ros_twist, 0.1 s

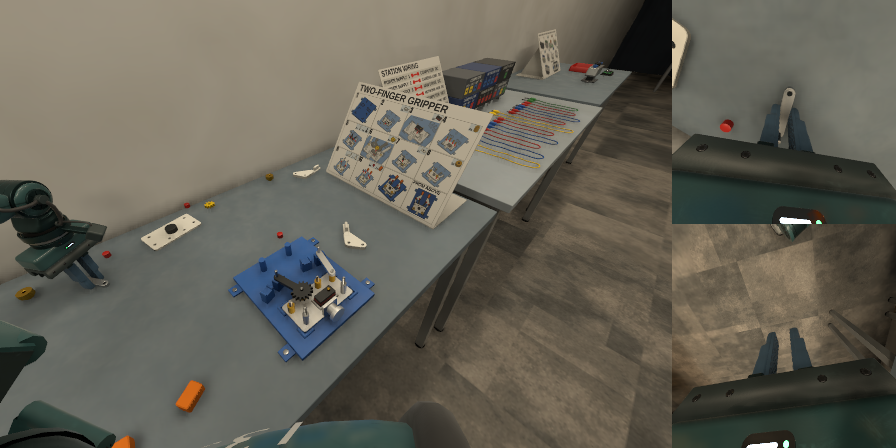R 329 -350 170, 0 0 -100, 48 88 -1, 18. L 313 632 12, 0 0 -100, -99 -10 0, 13. Base. Head 17 40. Camera 111 25 480, 73 22 -64, 29 -96 0

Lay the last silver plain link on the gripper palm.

right_twist: {linear: {x: 0.000, y: 0.000, z: 0.000}, angular: {x: 0.00, y: 0.00, z: 0.00}}
right_gripper: {position: 0.018}
left_twist: {linear: {x: 0.000, y: 0.000, z: 0.090}, angular: {x: 0.00, y: 0.00, z: 0.00}}
left_gripper: {position: 0.000}
cmd_vel: {linear: {x: 0.000, y: 0.000}, angular: {z: 0.00}}
head: {pan: 0.00, tilt: 0.00}
